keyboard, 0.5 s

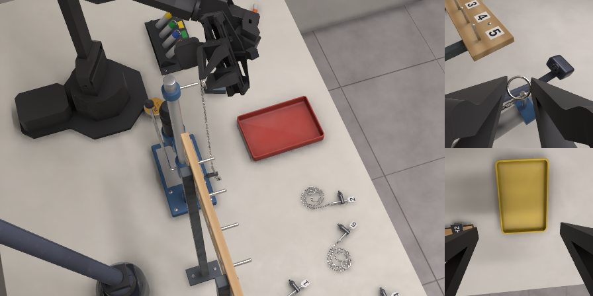R 277 1159 49, -5 100 3, -28 -5 96, 66. L -57 865 600, -36 -37 -86, -29 -82 48, 19. Camera 1280, -3 88 48, 100 3 0

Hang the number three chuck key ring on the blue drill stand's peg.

L> a16 s2 x2
